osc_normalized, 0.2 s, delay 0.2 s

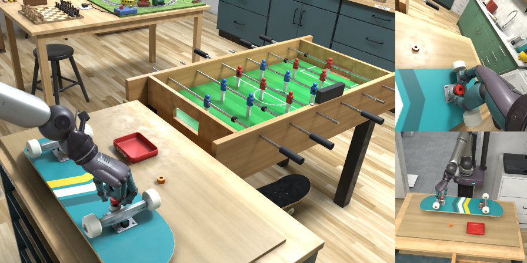R 498 -134 112, -1 1 -100, 80 -59 -2, 31, tips 15 24 124, 24 69 125, 6 70 126, -10 40 66, -22 39 60. Camera 196 -854 774, 51 69 -52, 82 -57 6

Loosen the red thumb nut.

[0.001, -0.004, 0.001, -0.007, -0.006, -0.623, 0.35, 0.000, 0.000, 0.000, 0.000, 0.000, 0.000, 0.000, 0.000, 0.000, 0.000, 0.000, 0.000, 0.000, 0.000, 0.000]
